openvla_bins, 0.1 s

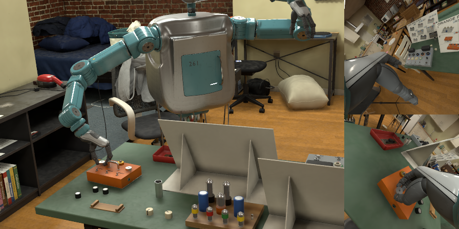R -283 190 1886, 5 95 31, 98 2 -21, 17, tips 15 31 124, 24 64 125, 7 62 125. L 533 -336 1952, 6 95 31, -41 -26 88, 96, tips 15 12 123, 21 -106 124, 4 -106 125. Base. Camera 807, -6 -95 -31

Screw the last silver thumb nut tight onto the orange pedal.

128 128 128 130 164 140 5 128 128 128 128 128 128 128 128 128 128 128 128 128 128 128 255 128 128 128 128 128 128 128 128 128 128 128 128
